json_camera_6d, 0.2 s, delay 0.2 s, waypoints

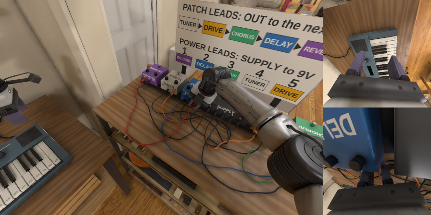R 151 -17 647, -25 52 82, 78 61 -15, 21. L -482 20 482, 0 68 73, 56 60 -56, 59. Base. Camera 515, 0 -68 -73
{"right": {"position": [0.151, -0.017, 0.647], "rotation": [0.577, -0.602, 0.552, 0.778, 0.610, -0.150], "gripper": 0.021}, "left": {"position": [-0.482, 0.020, 0.482], "rotation": [0.826, -0.411, 0.385, 0.563, 0.604, -0.564], "gripper": 0.059}, "base": [0.000, 0.000, 0.000]}

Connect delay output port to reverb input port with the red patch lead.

{"right": {"position": [0.150, -0.001, 0.582], "rotation": [0.577, -0.603, 0.551, 0.779, 0.609, -0.149], "gripper": 0.060}, "left": {"position": [-0.483, 0.021, 0.482], "rotation": [0.825, -0.415, 0.383, 0.565, 0.604, -0.562], "gripper": 0.059}, "base": [0.000, 0.000, 0.000]}
